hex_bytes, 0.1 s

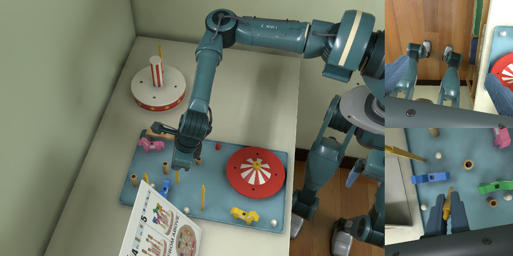R -51 946 543, -25 97 4, 11 -1 99, 7. L 420 810 392, 0 100 0, -91 0 40, 110. Base. Camera 1870, -1 82 58, 100 1 0

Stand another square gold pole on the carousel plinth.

8198017A1800800800FF7800800800800800800000800800800
